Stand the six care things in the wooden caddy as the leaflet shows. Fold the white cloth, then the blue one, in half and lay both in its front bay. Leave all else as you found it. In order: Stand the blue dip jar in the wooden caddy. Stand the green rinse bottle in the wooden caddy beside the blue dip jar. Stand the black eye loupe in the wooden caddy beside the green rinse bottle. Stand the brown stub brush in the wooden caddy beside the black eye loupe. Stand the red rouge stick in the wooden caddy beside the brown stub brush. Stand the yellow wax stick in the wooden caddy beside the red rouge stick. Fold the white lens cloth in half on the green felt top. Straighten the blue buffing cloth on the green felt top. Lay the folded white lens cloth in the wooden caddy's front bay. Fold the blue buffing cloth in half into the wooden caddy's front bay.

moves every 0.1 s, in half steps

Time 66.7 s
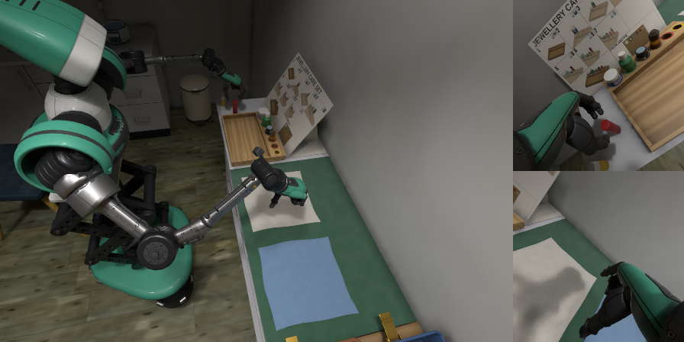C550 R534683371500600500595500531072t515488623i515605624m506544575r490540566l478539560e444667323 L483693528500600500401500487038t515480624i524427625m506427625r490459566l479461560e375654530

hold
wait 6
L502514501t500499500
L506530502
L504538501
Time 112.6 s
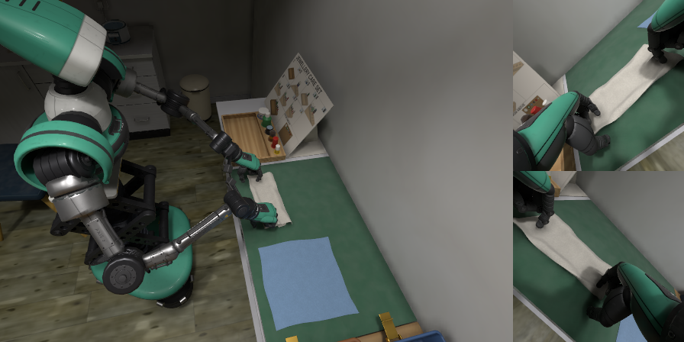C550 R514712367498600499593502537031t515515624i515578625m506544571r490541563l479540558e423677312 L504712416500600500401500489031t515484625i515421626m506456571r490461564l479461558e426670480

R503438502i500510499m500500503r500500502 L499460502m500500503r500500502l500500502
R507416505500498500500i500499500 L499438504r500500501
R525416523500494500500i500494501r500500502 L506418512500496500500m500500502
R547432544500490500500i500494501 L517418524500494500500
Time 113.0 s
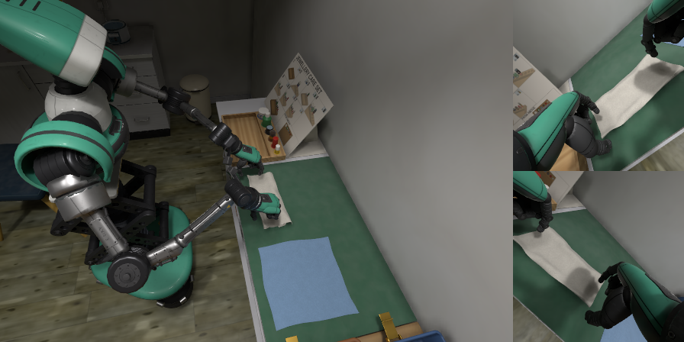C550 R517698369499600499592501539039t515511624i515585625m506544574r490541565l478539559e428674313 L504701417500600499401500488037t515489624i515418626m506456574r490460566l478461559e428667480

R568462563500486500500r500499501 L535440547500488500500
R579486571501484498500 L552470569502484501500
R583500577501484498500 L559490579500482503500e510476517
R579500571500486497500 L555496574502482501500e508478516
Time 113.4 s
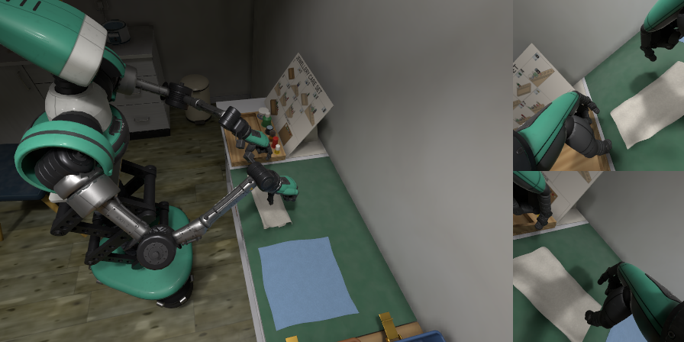C550 R531693383498600500587502549037t515511625i515582625m506544574r490540566l478539559e443671327 L513693428500600500402500479037t515489624i515418626m506456574r490460566l479461559e430662483

R563498557500488497500 L543498560500486500500
R544500541501492496500 L530498541501490498500
R524500522502496497500 L515498523501494498500
R509500509501498498500
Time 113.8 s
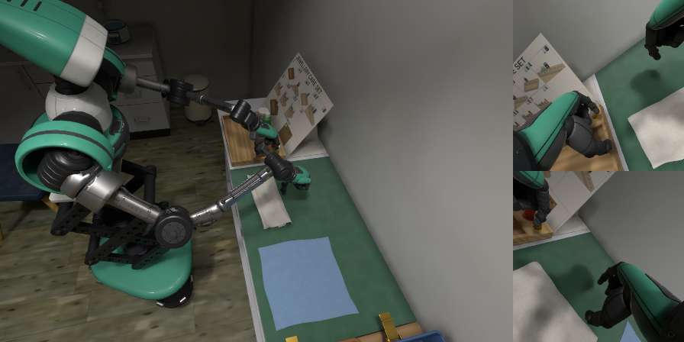C550 R541693392499600499584501554037t515511625i515582625m506544574r490540566l478539559e451667338 L520692438500600500404500471037t515489624i515418626m506456574r490460566l479461559e431660484

hold
L498500499500500500500
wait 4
L498500499
hold
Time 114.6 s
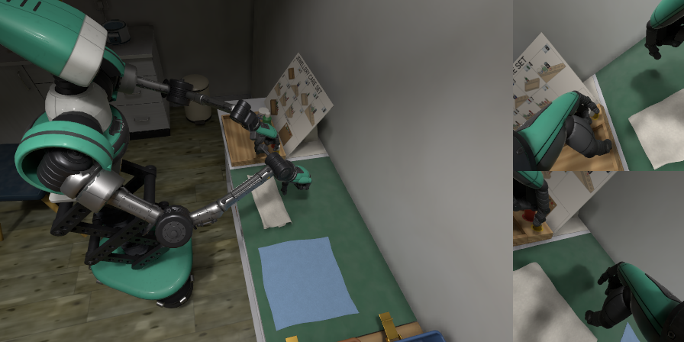C550 R541693392500600500584500554037t515511625i515582625m506544574r490540566l478539559e451667338 L520693438500600500404500471037t515489624i515418626m506456574r490460566l479461559e431660484

hold
L500500500
hold
R492504494500502500500t500504500i500495500 L495504494500502500500t500495500i500505500
R477510481500504500500t500509500 L486512482500504500500i500509500
R463518469500506500500t500509500i500495500 L477520471500506500500i500504500
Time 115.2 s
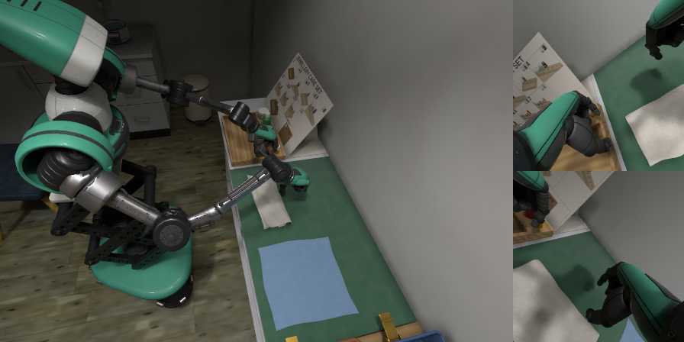C550 R538694390500600500585500553030t515516625i515578625m506544574r490540566l478539559e449668336 L518695436500600500404500473030t515485624i515423626m506456574r490460566l479461559e431661484

R455522460501508498500t500503500i500495500 L471526462500510500500t500496500i500505500
R450524457501510498500t500499500i500499500 L467528457500510500500t500496500
R448526456500510500500t501507499i501491499m500500499r500500499 L465530456500510500500
R450524457500510500500t500501500i500498500m500500501r501500500 L467528457500510500500i500504499
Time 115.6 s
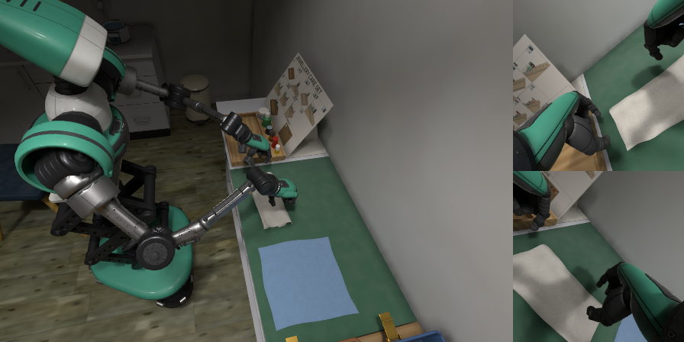C550 R529699381501600500588499547022t515521624i515572625m506544574r490540566l478539559e440674326 L512700427500600500402500479025t515481624i515426626m506456574r490460566l479461559e429665483

R450526460500510500500t501507499i501492499m500499500 L468530455498512499500t500498500i500501500
R450524460500510500500t499498500i499502500m500500501 L468530455498512499500
R449526458499510502500 L467530457500510500500i500499500
R455528460499508502500r499500500 L471530465500508500500
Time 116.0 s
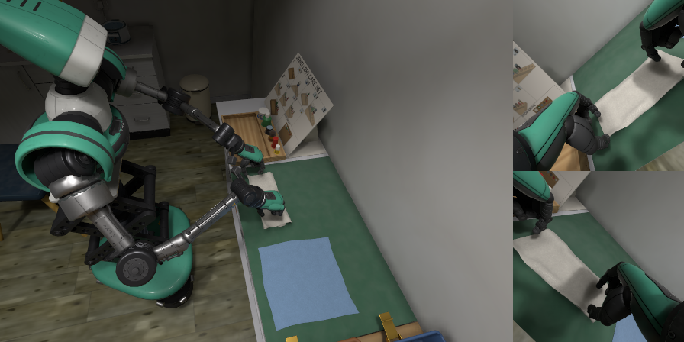C550 R519704373501600500591499540022t515521624i515572625m506544574r491540566l479539559e430676316 L506706418500600500401500487023t515480624i515427626m506456574r490460566l479461559e427669481

R462532468500506500500t500499500 L480534473500506500500
R475534480500504500500 L487532483500504500500e494506498
R488532489 L495530494
R497524498 L498522499
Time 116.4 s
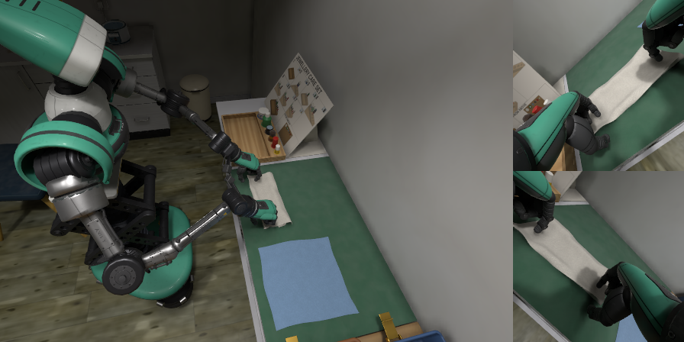C550 R515711369501600500592499538023t515520624i515573625m506544575r490540566l479539559e422677311 L503713416500600500401500489023t515480624i515427625m506456574r490460566l479461559e425671480

R497514500
hold
R500500500
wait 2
R500500500 L500502500
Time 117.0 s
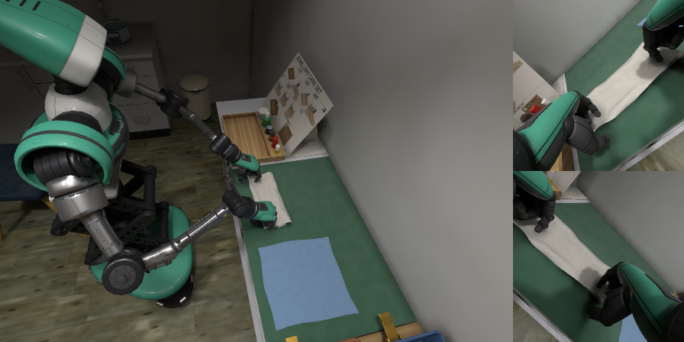C550 R514712369501600500592499538023t515520624i515573625m506544575r490540566l479539559e422677312 L503714415500600500401500489023t515480624i515427625m506456574r490460566l479461559e425671479

R500504500 L500504500
R500506500 L500506500
R500506500 L500506500
R500508500
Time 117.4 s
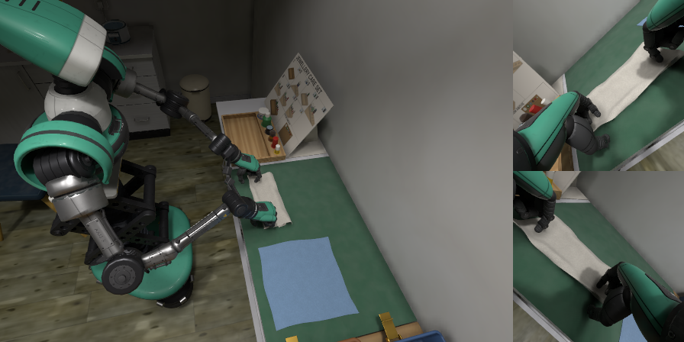C550 R514713369502600500592499538023t515520624i515573625m506544575r490540566l479539559e422678312 L503714416501600500401501489023t515480624i515427625m506456574r490460566l479461559e425671479

L500506500
Ri500501501
R500506500t500500501 L500508500i499499500
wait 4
Rt500507500i500494500 L502506501t500494500i500505500
R503506502500500503500t500512500 L504506501t500489500i500510500
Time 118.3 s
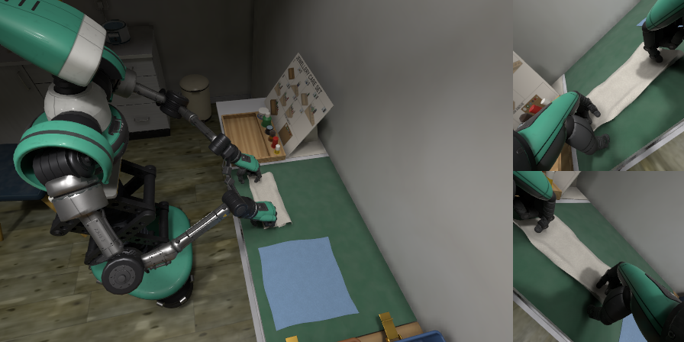C550 R514712369502600500592498538022t515521625i515572626m506544575r490540566l479539559e422678312 L503714415501600500401501489022t515479624i515427625m506456574r490460566l479461559e425671479

R507506505t500507500i500493500 L509504501i501511500
R509506504t500507499i500492499 L509504501t501495499i501506499
R507504505t500501499i501495499 L507506500t502485495i503517495m500500498r500499498l500499498
R505504503t501510497i502491497m500500499r500500499 L506504499t503474490i505527490m500500497r500500497l501500497
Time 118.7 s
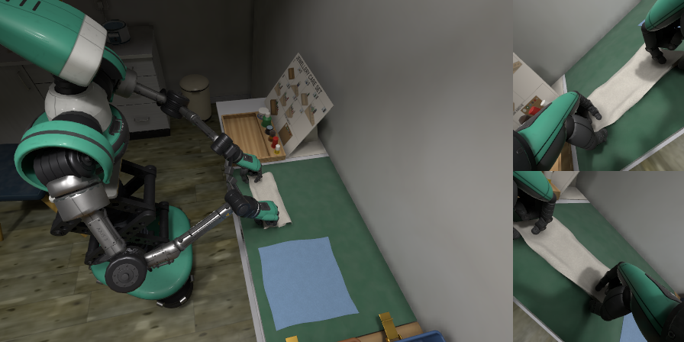C550 R516712370501600500592499538009t515530624i515565625m506544575r490540566l479539559e424678313 L505714416501600500401501489006t515468623i516436624m506456574r490460566l478461559e426671479

R505504503t502520494i503482494m500500497r500500497l501501498 L506502499t500500501i500501501m500500501r500500501l501500500
R505502503t500499501i500500501m499500500r500501500l500500501 L507500500t499508503i497493503m500500502r500500502
R507500505t500499501i500501501r500500501l500500501 L509502501t500494498i497506498m500500499r500499500l500500501
R508502503t501510496i502491497m500500499r500501499l500500499 L509504501t502477490i502521490m500500497r500500497l500500498
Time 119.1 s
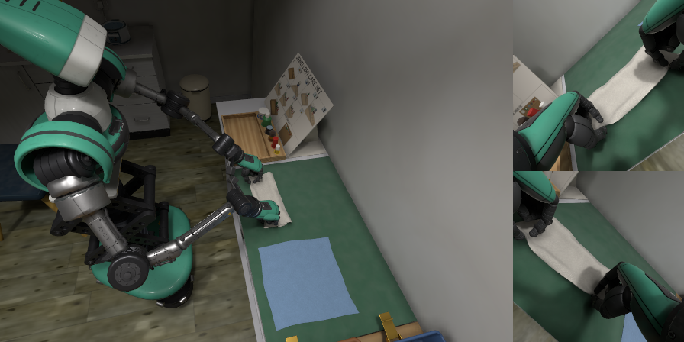C550 R517713370500600500592499538000t515536623i516558624m506544574r490540565l478539559e425678314 L506714415500600500401500489000t516464623i517444624m506456574r490460566l479461559e426670478

R506504502t499496501i499503501m500500501r500500501l501500500 L507504500t502479492i503517493r500500497
R503502502i498506502 Lt500488496i501510496m500500497r500500497l501500497
R500500500t498491502i497509503l500500501 L500500500t500490497i500508497m500500497r500500497
Rt499492502i498508503 Lm500500497l501499498
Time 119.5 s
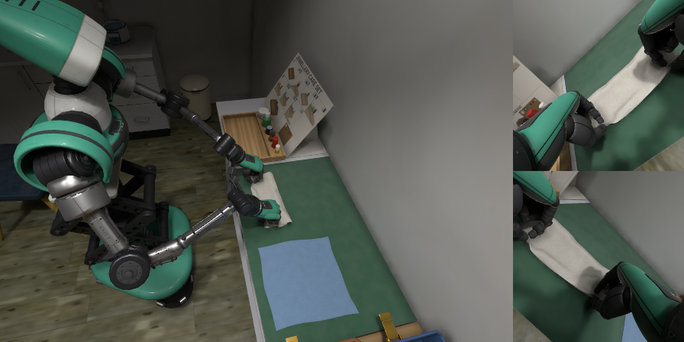C550 R518713371500600500592499538002t515534624i516559625m506544574r490540566l479539559e425678315 L507714415500600500401500489000t516461622i517446623m506456569r490460562l479461556e426670477

Lt500489497m500500497r500500497l500500498
Rt500496501i499506501 Lt501489496i502509497m500500497l500500498
Lm500500497r500499497l500500498
Rt500505500i500496500 Lt500491497i501508498m500500497l500499498
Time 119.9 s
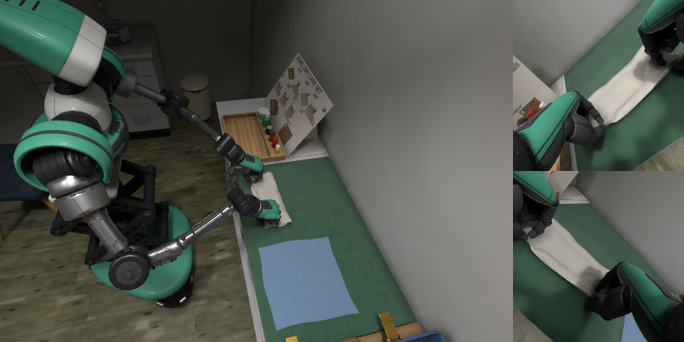C550 R518712371501600500592499538008t514530625i515562626m506544575r490540566l478539559e425678314 L507714416500600500401500489000t516460623i517446623m507456566r490460559l479461553e426670477

Rt501507500 Lt500491497m500500497r500499498
Rt501508500i501494500 Lm500499498l500499499
R498504499t500508499i501491499 Lr499499499l500499499
Rt500507500i501491499 L500504500m500499499
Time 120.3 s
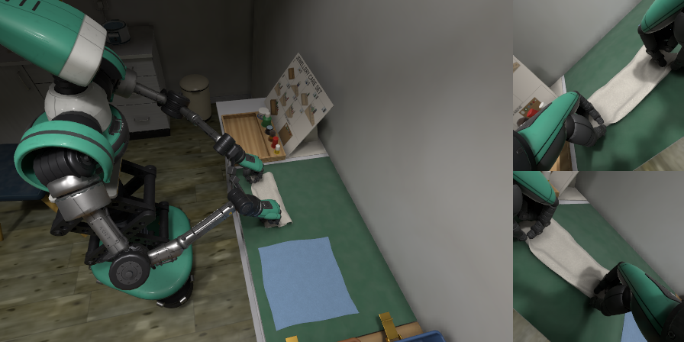C550 R518712371501600501592499538000t515537625i516558627m506544575r490540566l478539559e425678315 L507714415500600500401500489000t516461623i517447624m507455563r490459557l479459552e426670477

R498504499t500506499i502491498 Lr499499499l500499499
Rt500507500i502491498 L500502500r500499499
Rt500505499i501494499
Rt500510497i501490497m500500498r500500499l501500499
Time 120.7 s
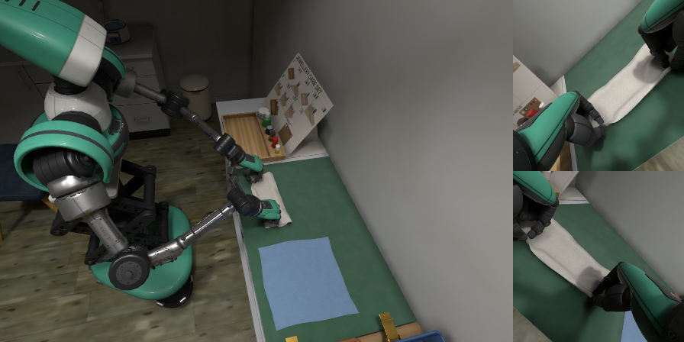C550 R518712371501600500592499538000t515539626i517553626m506544575r490540566l478539559e425678314 L507714415500600500401500489000t516461623i517447624m507455563r490458556l478458551e426670477

R500504500t501515494i502485494m500500497r500500497l501500497 Lr500499500
Rt502517493i503483493
R500502497m501500497r500500497
Rt502519494i503485494m501500497r500500497l501500498
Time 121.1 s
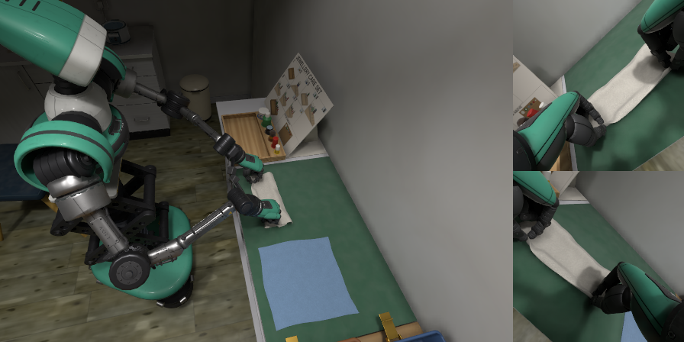C550 R518712371501600500592499538000t514538625i517550625m506544572r490540563l479539557e425678314 L507714415500600500401500489000t516461623i517447624m507455563r490457556l478458551e426670477

Rm500500497l501501498
Rm500500497r500500497l500501498
Rt502520494i503485494m500500497r500500497l500500498
R500504500m500500497l500500498
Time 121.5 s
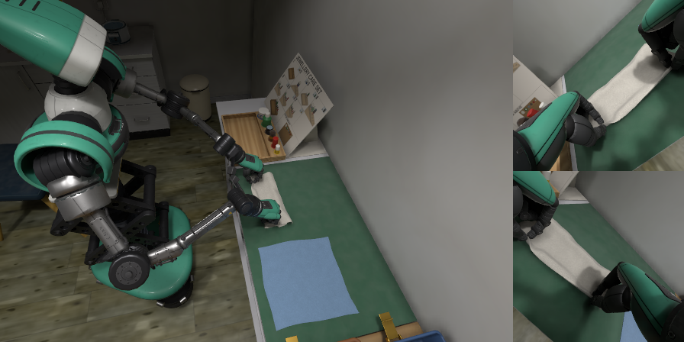C550 R518712371501600500592499538000t514538626i517550625m506544568r490540560l479540554e425678314 L507714415500600500401500489000t516461623i517447624m507455563r490457556l478458551e426670477

Rm500500497r500501497l500501498
R500502500m500500497l500501498
R500500500 L500500500
R500498500m500501498r500501499l500501499 L500496500
